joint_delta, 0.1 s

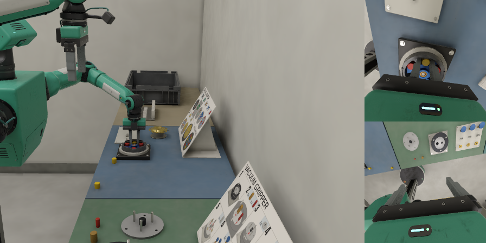R joints 4 138 26 99 -36 104 -154, 393 -368 549, 0 0 -100, 0 -100 0, 110. L joints 99 72 -114 114 -94 75 -47, 489 401 50, -1 0 -100, 100 2 0, 24. Torso joints 639. Base. Camera 613 -1372 743, 6 95 -31, 100 -5 3

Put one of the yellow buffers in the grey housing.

R500499500501500499500500 L519504505504515520496511
